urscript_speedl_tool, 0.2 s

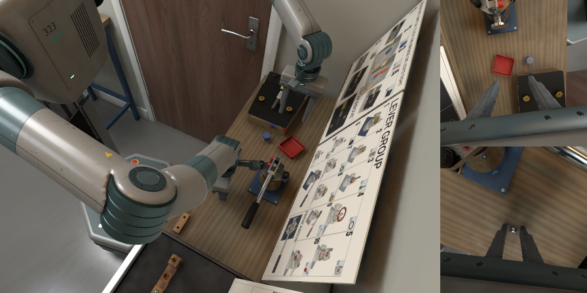R 13 885 411, 0 100 0, -23 0 -97, 30. L 247 737 634, 0 100 0, -88 0 47, 70. Base. Camera 903, 0 83 56, 100 0 0

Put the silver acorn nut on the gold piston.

speedl(in_tool([-0.002, -0.001, 0.002, 0.00, 0.00, 0.00]), a=5) # right
rq_move(196) # right
speedl(in_tool([0.000, 0.000, 0.000, 0.00, 0.00, 0.00]), a=5) # left
rq_move(116) # left
set_base([0.000, 0.000, 0.00])
